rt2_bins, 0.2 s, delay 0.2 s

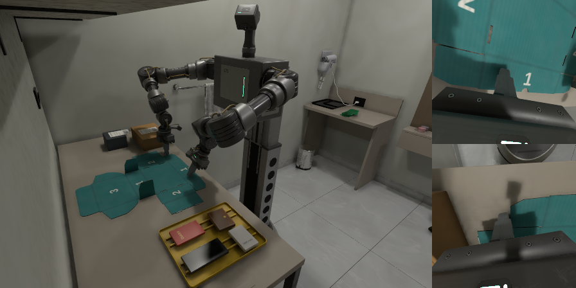R 418 -215 12, 0 0 -100, -17 99 0, 0. L 418 58 17, 34 -25 -90, -1 -96 27, 0. Base. Camera 867 902 633, -52 -74 -43, -82 57 2

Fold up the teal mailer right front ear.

0 126 129 132 147 93 109 255 128 128 128 128 128 128 255 128 128 128
